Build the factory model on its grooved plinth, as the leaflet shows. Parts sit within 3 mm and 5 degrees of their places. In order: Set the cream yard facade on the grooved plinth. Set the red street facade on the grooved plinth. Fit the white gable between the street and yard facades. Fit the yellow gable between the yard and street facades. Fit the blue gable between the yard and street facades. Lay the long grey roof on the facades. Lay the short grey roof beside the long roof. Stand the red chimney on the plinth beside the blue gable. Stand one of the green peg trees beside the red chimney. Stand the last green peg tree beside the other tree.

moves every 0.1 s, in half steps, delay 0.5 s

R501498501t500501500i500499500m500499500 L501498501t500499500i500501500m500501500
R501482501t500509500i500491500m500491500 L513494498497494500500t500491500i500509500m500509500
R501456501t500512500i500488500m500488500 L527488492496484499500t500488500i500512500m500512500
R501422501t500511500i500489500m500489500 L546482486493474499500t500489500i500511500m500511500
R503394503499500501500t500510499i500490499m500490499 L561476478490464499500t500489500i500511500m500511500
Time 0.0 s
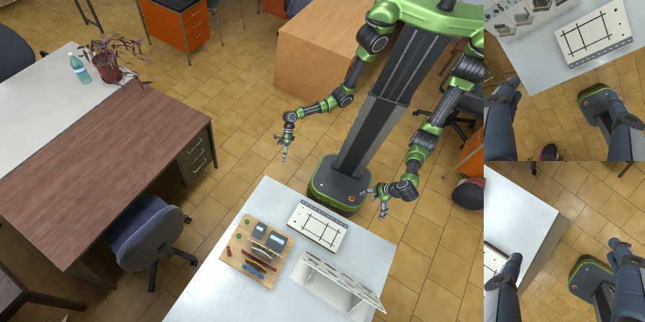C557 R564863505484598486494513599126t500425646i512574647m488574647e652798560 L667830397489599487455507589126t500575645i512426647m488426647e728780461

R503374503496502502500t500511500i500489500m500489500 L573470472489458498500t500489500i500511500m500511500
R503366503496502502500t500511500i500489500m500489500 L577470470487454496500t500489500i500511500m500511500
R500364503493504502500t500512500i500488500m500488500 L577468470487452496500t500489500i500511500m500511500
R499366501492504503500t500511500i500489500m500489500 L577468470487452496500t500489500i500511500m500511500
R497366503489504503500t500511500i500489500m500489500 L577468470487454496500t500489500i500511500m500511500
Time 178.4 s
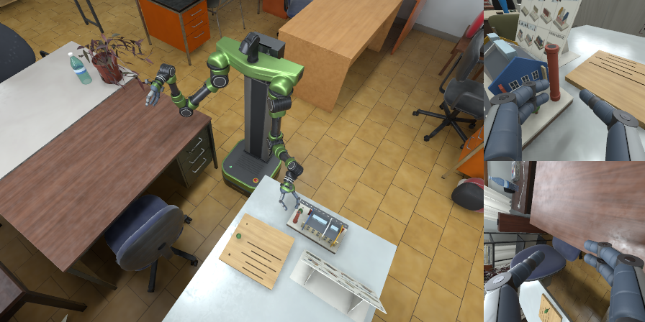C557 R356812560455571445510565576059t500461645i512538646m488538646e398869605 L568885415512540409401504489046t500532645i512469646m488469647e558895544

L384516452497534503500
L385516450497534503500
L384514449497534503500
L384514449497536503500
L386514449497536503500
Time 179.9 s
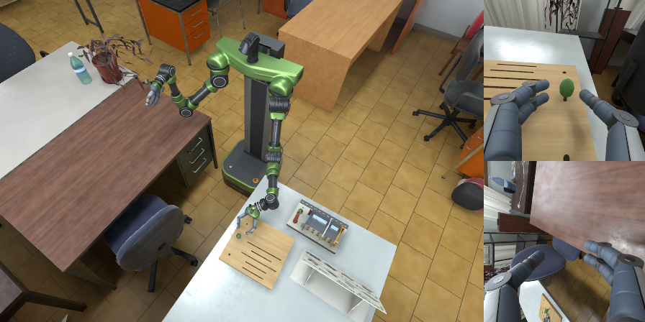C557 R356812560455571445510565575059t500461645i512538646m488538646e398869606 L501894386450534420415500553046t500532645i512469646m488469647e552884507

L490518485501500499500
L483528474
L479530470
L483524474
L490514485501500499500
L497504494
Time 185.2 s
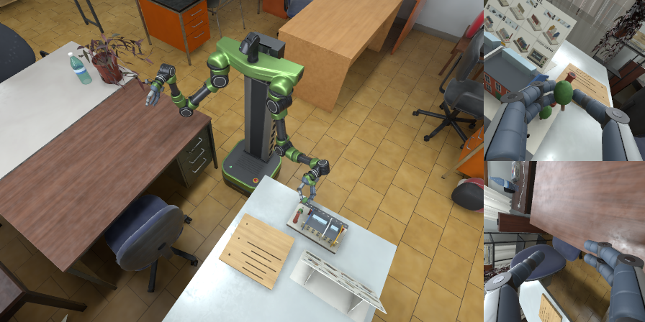C557 R357812560455571445510565575059t500461645i512538646m488538646e398869606 L596873426472529408409461515022t500519644i512480646m488480646e572892535

hold
L501508501
hold
hold
hold
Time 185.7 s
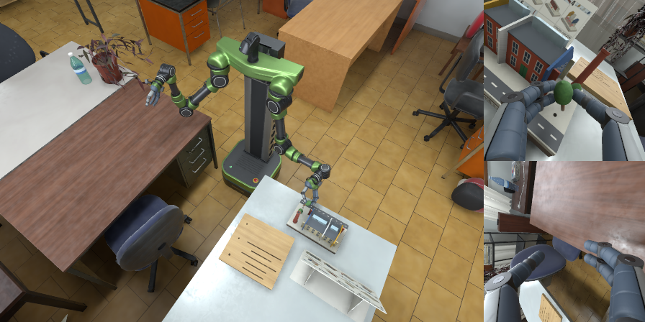C557 R357812560455571445510565576059t500461645i512538646m488538646e398869605 L601892429474529408410459513022t500519644i512480646m488480646e571893538

L501500501
L501506501501502496500
L503510500501504493500
L503510500t500480492i500520492m500521491
L504510498
L506508500
L508506500
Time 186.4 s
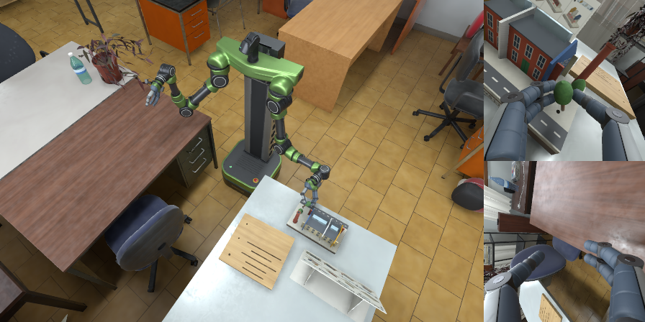C557 R357812560455571445510565575059t500461645i512538646m488538646e398869605 L601894429474529408410459512022t500519644i512480646m488480646e571893538

L504502501500500492500
L496498502499500480500
L489498503499500472500
L486498503499500469500
L486500503497500468500
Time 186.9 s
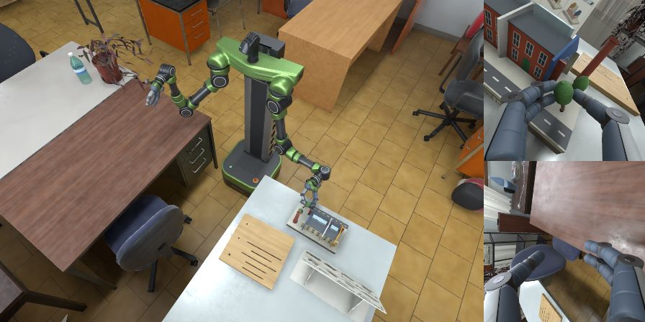C557 R357812560455571445510565575059t500461645i512538646m488538646e398869605 L602896428474530408409462514022t500519644i512481646m488481646e572893537

L485500502499500469500
L485502502498500470500
L485502502499500472500
L487502502496502472500
L489504503498502476500
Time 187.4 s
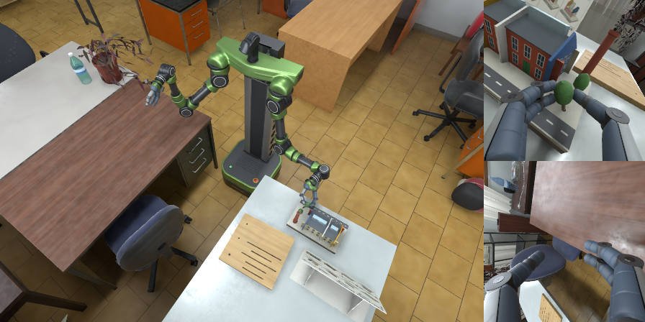C557 R356812560455571445510565575059t500461645i512538646m488538646e398869605 L601896429478533408404474514021t500519644i512481646m488481646e570893538

L492508503498500482500
L493508502500500489500
hold
L499500501500500497500
hold
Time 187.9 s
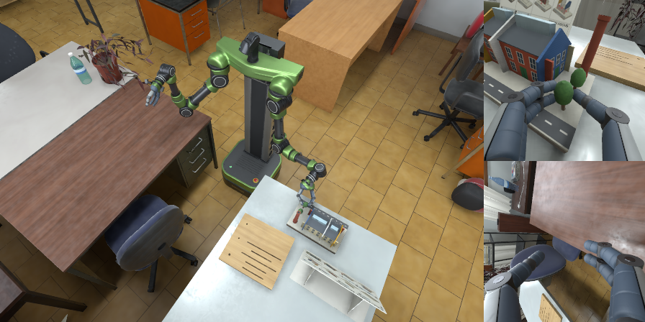C557 R357812560455571445510565576059t500461645i512538646m488538646e398869605 L598896429486536408401498515022t500519644i512481646m488481646e566894541

L501500501
hold
Lt500485495i500514495m500514495
Lt500496499i500504499m500504499
Lt500501500i500499500m500499500
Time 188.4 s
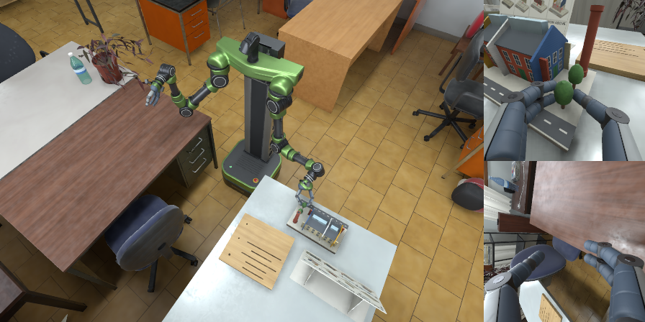C557 R357812560455571445510565575059t500461645i512538646m488538646e398869605 L596898429488536408401505515022t500519644i512481646m488481646e565894542

Lt500502500i500498500m500498500
Lt500503500i500497500m500497500
Lt500504500i500495500m500495500
Lt500509500i500491500m500491500
hold
hold
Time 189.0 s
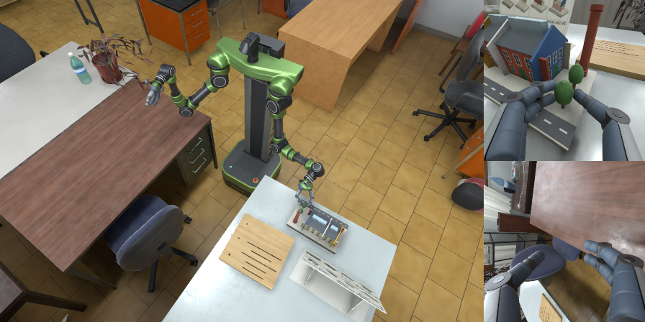C557 R357812560455571445510565575059t500461645i512538646m488538646e398869605 L597898429488536408401505514025t500521645i512479646m488479646e565894542

hold
L502496504
L503486517
L504470531
L503448538
L500430541
